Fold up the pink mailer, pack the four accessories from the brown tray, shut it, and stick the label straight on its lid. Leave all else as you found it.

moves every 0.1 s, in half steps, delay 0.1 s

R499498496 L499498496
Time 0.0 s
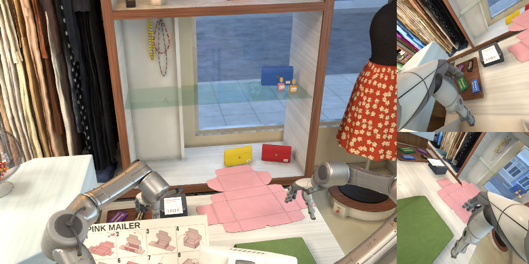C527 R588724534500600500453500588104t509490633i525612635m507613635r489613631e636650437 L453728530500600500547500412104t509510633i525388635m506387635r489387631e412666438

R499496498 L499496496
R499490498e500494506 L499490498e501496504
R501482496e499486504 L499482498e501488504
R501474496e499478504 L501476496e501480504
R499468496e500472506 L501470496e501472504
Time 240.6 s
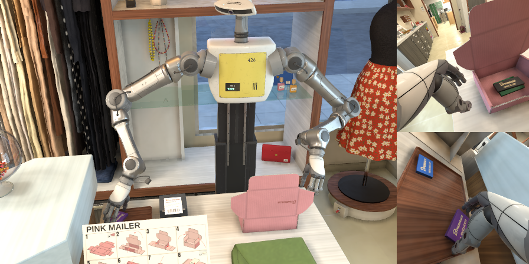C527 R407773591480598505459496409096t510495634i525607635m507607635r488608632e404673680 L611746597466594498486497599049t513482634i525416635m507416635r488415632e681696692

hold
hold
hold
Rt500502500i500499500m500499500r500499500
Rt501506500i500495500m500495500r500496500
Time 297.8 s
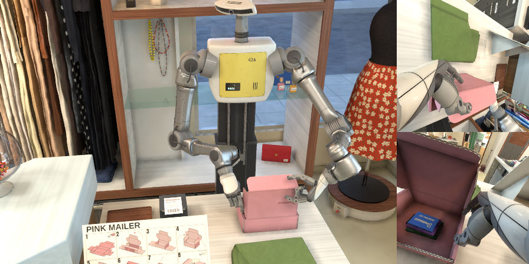C527 R541756584534594501501501400036t513515634i516588636m506547580r489543572e474726679 L584722564414512549514412545037t513486634i516412635m507453581r489456571e653697638

Ri500496499 L498504524496506495500
L494498525479516489500
Rt501505499 L493496528474520488500
Ri499495500 L493496528476522485500
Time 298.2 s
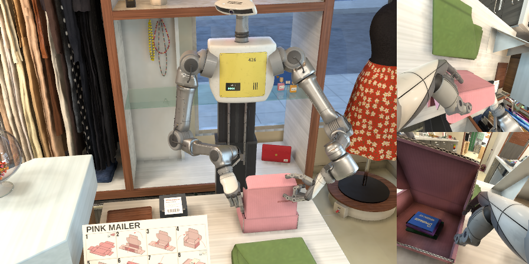C527 R541756584534594502501502400036t513516634i516589635m506547580r489543572e474726679 L584723568415514550512412546037t513486634i516412635m507453581r489456571e655699641

Rt501504499 L492498526475522484500
L492500524475520484500
Rt501505500 L492500526477518483500r500501500
L492500526477518483500
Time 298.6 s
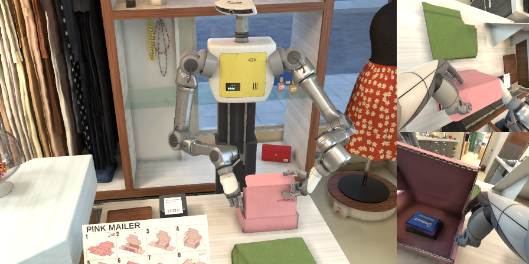C527 R541756583534594501501501400037t513515633i516588635m506547580r489543572e474726679 L583724575427534559511421560037t513486634i516412635m507453581r489456571e658698642

L492502526477520483500
L492504526476518481500
Rt501505501 L492506526474516482500r500499500
L492508526474514482500e505508515
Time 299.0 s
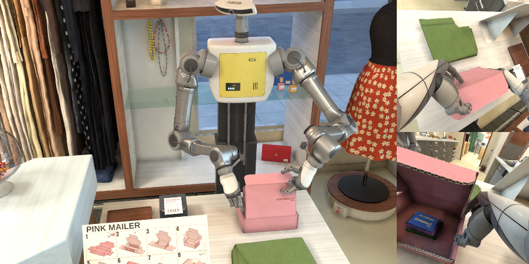C527 R541756583534594501501501400037t513515633i516588635m506547580r489543572e474726679 L582725580441555559510432573038t513486634i517411635m507453581r489457571e660697644

Ri500495501 L493510528474512482500
L493510528472510482500i499502500
L493510528472510482500
L493512528472510480500
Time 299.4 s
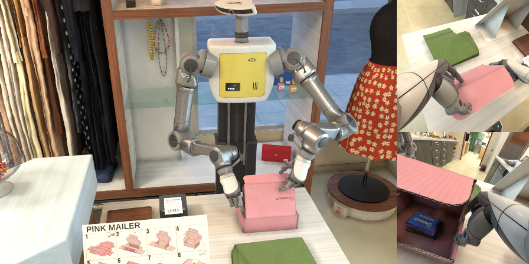C527 R541756583534594502501501400036t513515634i516588636m506547580r489543572e474726679 L581727585456574550509448585038t513486634i517411635m507453581r489456571e662698648

L493516528472508480500i499503501
Rt501504500i500495500 L495518527472506482500
L496520529470504483500
L496520529470504483500i500503500
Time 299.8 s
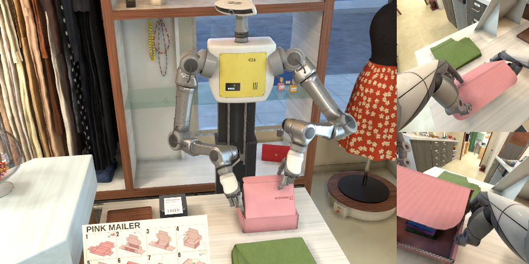C527 R541756583534594501501501400036t513515634i516588636m506547580r489543572e474726679 L581730590470589534508467594038t513486634i516411636m507453581r489456571e663701653

Rt501503499i500495499 L495520527470504483500
L495518521476504487500
L498510511i500504499
hold
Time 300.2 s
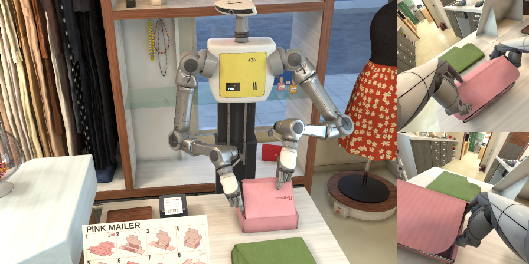C527 R541756583534594501501501400037t513515633i516588635m506547580r489543572e474726679 L580734595482597514509488599038t513486634i516411636m507453581r489456571e663705661

hold
Rt501504501
R500500500500500500500i500495501 Li500505500
hold
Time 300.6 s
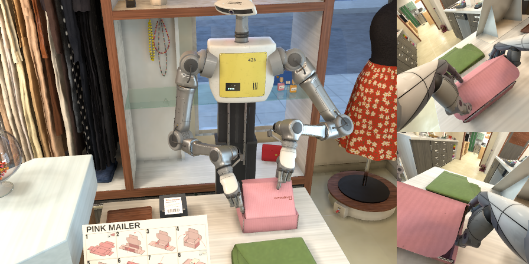C527 R541756583534594501501501400037t513514633i516588635m506547580r489543572e474726679 L580734595482598513509488599038t513486634i516411635m507453581r489456571e663705662

Li500504500
Ri500501500
R499498503t500502500 Li501502500
Rt500501500i500502500
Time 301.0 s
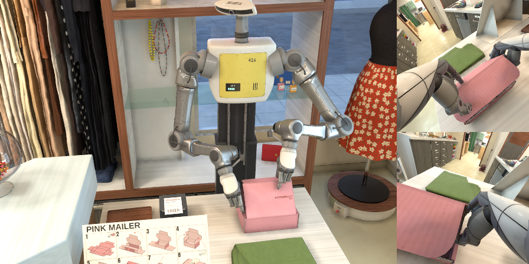C527 R541756583534594502501501400033t513517634i516585636m506547580r489543572e474726679 L580734595482597513509488599037t513486634i516414635m507453581r489456571e663705662

Ri500502500 Li501501500
Rt500499500i500503500
Lt500500501
Rt500498500i500502500 L499508503496500499500i500501500
Rt499495500i500503500 L501520502490500502500
Rt499495500 L503528501484500502500i500499500
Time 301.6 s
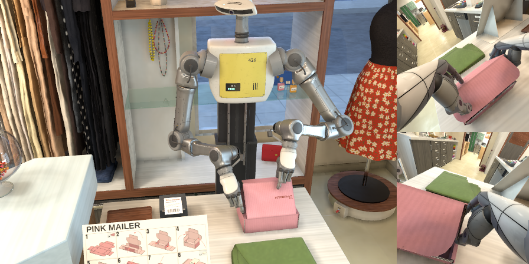C527 R541756583534594501501501400036t513516634i516588636m506547580r489543572e474726679 L580735595482598512509489599037t512487634i516414635m507453581r489456571e663706663

Rt499495500 L503532501477500502500
L503532501474500503500i500504500m500500499
L503532501476500504500t500495499i501509500m500500497r500500498
R499498503502500499500 L501534502478500504500t500495499m500500496r500500497
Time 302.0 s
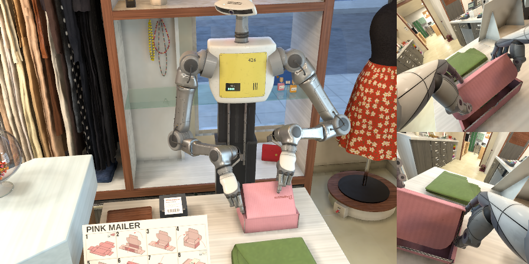C527 R541756583534594501501501400043t512510634i516591636m506547580r489543572e474726679 L581741594480598497509505600038t512487634i516413635m507453580r489456571e663709673

R496494506504500501500 L501536502480500503500t500494499i500505500r500500497
R476484509t500501500 L501538504478500504500t500494500i500502500m500500497r500500497
R449472512500500500500t500501500 L502538506476502504500t500496500i499500500m500500497r500500497
R430466517t500501500 L500536513482502502500t500498500i499498500m500500497r500500497
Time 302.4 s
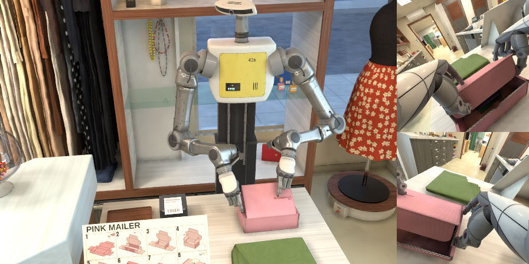C527 R539754584534594503501503400044t512509634i516591636m506547580r489543572e473726679 L581747594478596481509521597034t512487634i517420635m507453576r489456568e661712684

R422462520t500501500 L498532518494500502500t500499500r500499498
R438470516 L497526514502500499500t500499500i500499500m501500500r500499500e496502508
R473488508 L499514504504500499500t500499500m500500502r500500502
R496498499
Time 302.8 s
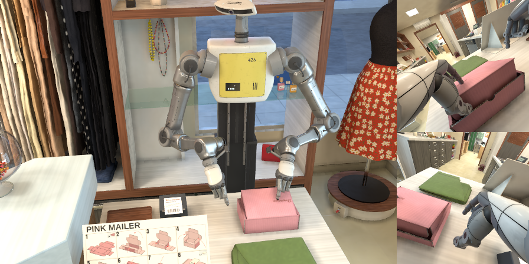C527 R524747588534594502501502400043t512510634i516591636m506547580r489543572e461723684 L580753596476594474509528595038t512489634i516415635m507453573r489455565e660714693

L502504499t500498500i500501501m500500502r500501502
Lt500496500m500500502
Lt500494500i500503500m500500501
Lt501493500m500500499r500499499
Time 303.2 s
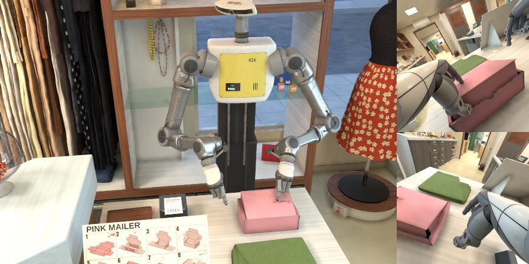C527 R524747587534594503501503400043t512510634i516591636m506547580r489543572e461723683 L581753596476594475509528596039t512490634i516415636m507453576r489456567e660714692

R497500503 Lt501496500m500500498r500499498
R497500503 Lt501495500m500500498
R497500503 Li501504500m500500498
Lt501494500r500500499
